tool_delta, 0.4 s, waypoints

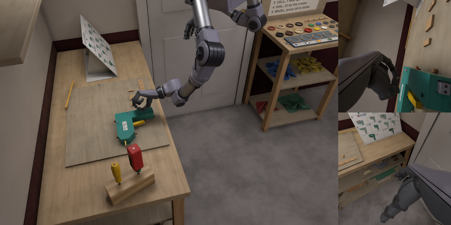R 121 796 1552, 3 82 -57, -76 39 52, 96, tips 15 -12 123, 26 105 124, 5 106 125, -16 106 122, -40 102 103. L -198 895 997, -57 64 -51, 82 40 -41, 0, tips 15 -35 108, 21 -53 110, 5 -43 68, -12 -41 61, -27 -38 55. Base. Camera 1846, -2 68 73, 100 4 0

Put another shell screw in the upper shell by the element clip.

R500500500 L444518546536494545500t501497499i500503498m500500500r500500500l500500500 B500500500
